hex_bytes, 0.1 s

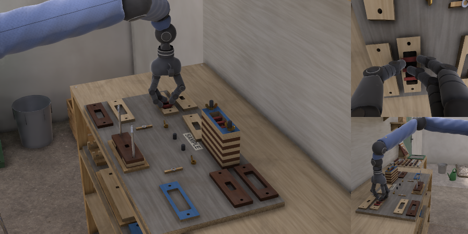R -61 973 1975, -2 100 0, -98 -2 -20, 13, tips 0 -21 176, 15 27 179, -15 4 175. Base. Camera 1025, -1 47 88, 100 3 0

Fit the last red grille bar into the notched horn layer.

7FB802800800800800D0980079981A80084D80D80089180D800800800
